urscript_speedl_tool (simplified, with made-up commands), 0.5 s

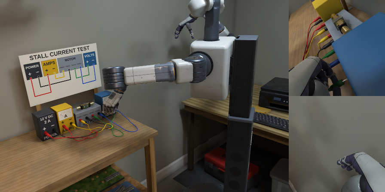R 260 243 1768, 0 100 0, -90 0 44, 96, tips 15 -12 123, 21 106 124, 4 106 125, -13 107 122, -28 104 102. L -221 583 1293, -1 99 14, 75 -9 66, 0, tips 17 -37 105, 19 -56 107, 6 -45 63, -10 -43 56, -22 -42 51. Base. Camera 614, -2 35 94, 100 6 0

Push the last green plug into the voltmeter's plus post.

right: speedl(in_tool([0.000, 0.000, 0.000, 0.00, 0.00, 0.00]), a=5)
right: rq_move(0)
right: set_thumb([0.000, 0.000, 0.000])
right: set_index([0.000, 0.000, 0.000])
right: set_middle([0.000, 0.000, 0.000])
right: set_ring([0.000, 0.000, 0.000])
right: set_little([0.000, 0.000, 0.000])
left: speedl(in_tool([0.037, 0.002, 0.004, 0.01, 0.01, -0.19]), a=5)
left: rq_move(255)
left: set_thumb([0.000, 0.000, 0.000])
left: set_index([0.000, 0.000, 0.000])
left: set_middle([0.000, 0.000, 0.000])
left: set_ring([0.000, 0.000, 0.000])
left: set_little([0.000, 0.000, 0.000])
set_base([0.000, 0.000, 0.000])
